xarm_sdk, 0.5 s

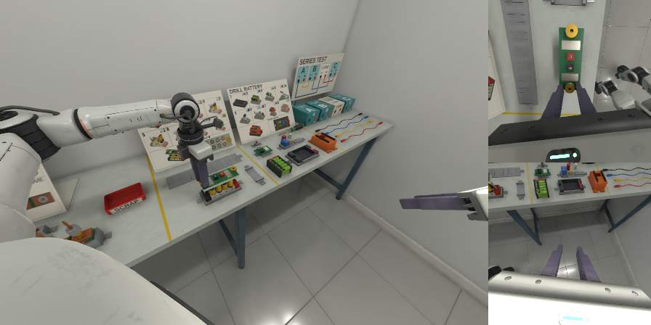R 557 -226 182, 45 36 -82, 63 -77 0, 36. L 434 351 102, 0 0 -100, -36 -93 0, 31. Base. Head 27 40. Camera 146 39 516, 68 35 -64, 46 -89 0
right.set_servo_cartesian([556.9, -225.5, 182.5, 179.8, -35.0, 39.4])
right.set_gripper_position(237)
left.set_servo_cartesian([433.7, 351.1, 101.5, 179.9, 0.1, -20.8])
left.set_gripper_position(208)
base.move(0.0, 0.0, 0.0)
head.move(27.1, 39.9)

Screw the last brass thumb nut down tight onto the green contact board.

right.set_servo_cartesian([556.9, -225.6, 182.6, 179.8, -35.0, 39.4])
left.set_servo_cartesian([434.3, 350.1, 101.6, 179.9, 0.0, 41.9])
base.move(0.1, 0.0, 0.0)
head.move(27.0, 39.9)
